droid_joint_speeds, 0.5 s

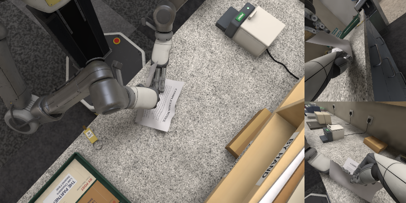R joints 17 27 -31 135 44 -94 39, 449 -77 134, -33 24 -91, 84 51 -18, 0, tips 18 46 135, 19 58 137, 7 48 68, -11 47 60. L joints 56 47 -118 119 -24 -45 80, 406 64 -21, 23 1 -97, -44 89 -10, 37, tips 31 -107 98, 29 -155 104, 4 -166 110, -19 -156 106. Torso joints 850. Camera 623 -233 953, -15 17 -97, 75 66 -1

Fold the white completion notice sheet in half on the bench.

[0.00, 0.00, 0.00, 0.00, 0.00, 0.00, 0.00, 1.00, 0.000, 0.000, 0.000, 0.000, 0.000, 0.000, 0.000, 0.000, 0.000, 0.000, 0.000, 0.000, 0.05, 0.02, -0.02, -0.05, -0.03, 0.14, -0.01, 0.54, -0.002, 0.005, 0.005, 0.000, 0.000, 0.000, 0.000, 0.000, 0.000, 0.000, 0.000, 0.000, 0.000]
